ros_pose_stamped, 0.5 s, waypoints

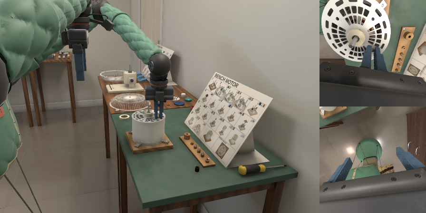R 454 -184 368, 0 0 -100, 0 -100 0, 110. L 729 -6 138, 0 0 -100, 99 -14 0, 8. Camera 512 -947 540, 21 91 -35, 98 -22 3
right_pose: {position: {x: 0.4536, y: -0.1839, z: 0.3684}, orientation: {x: 1.000, y: 0.000, z: -0.001, w: 0.000}}
right_gripper: {position: 0.1100}
left_pose: {position: {x: 0.7291, y: -0.0059, z: 0.1382}, orientation: {x: 0.753, y: 0.658, z: 0.002, w: 0.001}}
left_gripper: {position: 0.0079}

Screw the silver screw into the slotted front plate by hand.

right_pose: {position: {x: 0.4540, y: -0.1835, z: 0.3684}, orientation: {x: 1.000, y: 0.000, z: -0.001, w: 0.001}}
left_pose: {position: {x: 0.7286, y: -0.0056, z: 0.1376}, orientation: {x: 0.980, y: 0.199, z: -0.002, w: 0.002}}
left_gripper: {position: 0.0001}
